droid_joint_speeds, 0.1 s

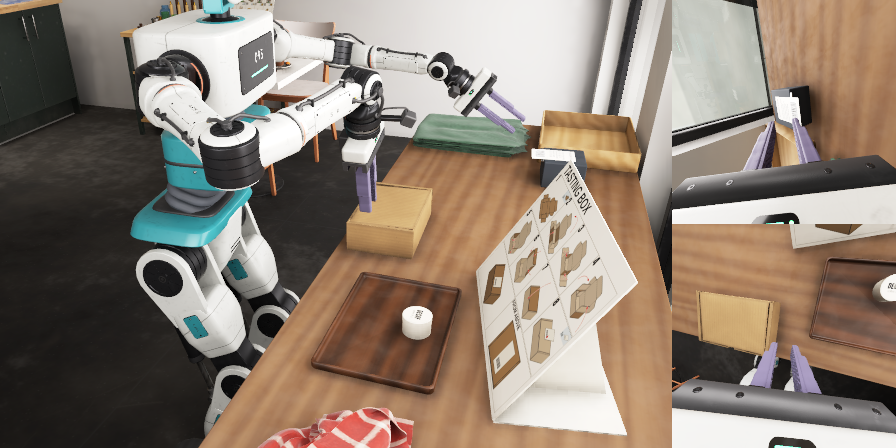R joints 83 48 -79 115 92 -84 72, 411 -130 161, 2 24 -97, -9 -97 -24, 25. L joints 61 59 -63 75 60 -33 -71, 717 445 159, 83 -4 -56, -56 2 -83, 31. Torso joints 354. Base. Camera 608 -1210 685, -21 86 -47, 97 23 -1

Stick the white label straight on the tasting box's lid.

[0.00, -0.02, 0.00, -0.01, 0.00, -0.01, 0.00, 0.80, -0.59, -0.09, 0.10, -0.14, -0.73, 1.05, 0.51, 0.76, -0.001, 0.000, 0.000, 0.00]
